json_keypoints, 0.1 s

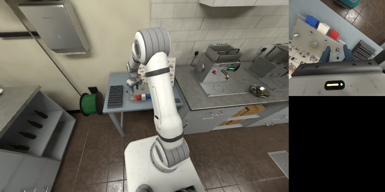R 574 76 1014, -1 0 -100, -51 86 1, 40. Base. Camera -2 132 1620, 62 -15 -77, -23 -97 0
{"arm": {"points": [575.7, 75.8, 1134.2, 589.5, 49.8, 1014.1, 559.1, 101.7, 1014.4]}, "base": [0.0, 0.0, 0.000]}

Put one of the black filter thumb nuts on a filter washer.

{"arm": {"points": [575.7, 75.6, 1134.3, 589.5, 49.6, 1014.1, 559.1, 101.6, 1014.5]}, "base": [8.0, 0.0, 0.000]}
